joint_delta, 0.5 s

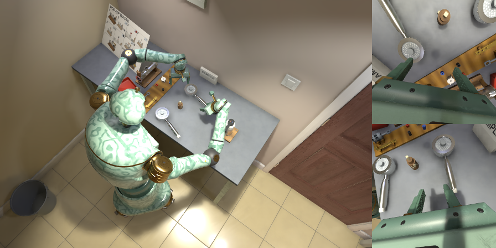R joints 68 21 -45 77 -131 104 -80, 578 -57 106, 0 61 -79, 100 -1 0, 46. L joints 108 30 -102 79 -113 102 -112, 575 182 126, 0 1 -100, -79 61 1, 101. Torso joints 291. Base. Camera -88 -553 1456, 33 32 -89, 74 -67 3

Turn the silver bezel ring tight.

done
